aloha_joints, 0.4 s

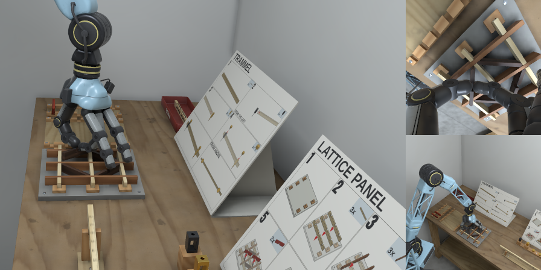R joints 18 28 -14 124 4 32 27, 496 -276 37, -8 -4 -100, 48 -88 0, 0, tips 0 -14 158, 30 118 162, 0 9 161, -30 118 162. Torso joints 491. Camera 115 -1386 569, 51 78 -38, 86 -50 11
[0.317, 0.484, -0.244, 2.157, 0.071, 0.560, 0.476, 0.00, 0.000, -0.014, 0.158, 0.030, 0.118, 0.162, 0.000, 0.009, 0.161, -0.030, 0.118, 0.162, 0.491]

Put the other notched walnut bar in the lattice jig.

[0.397, 0.472, -0.186, 2.182, 0.134, 0.509, 0.393, 0.00, 0.000, -0.006, 0.153, 0.030, 0.119, 0.162, 0.000, -0.005, 0.152, -0.030, 0.118, 0.162, 0.491]
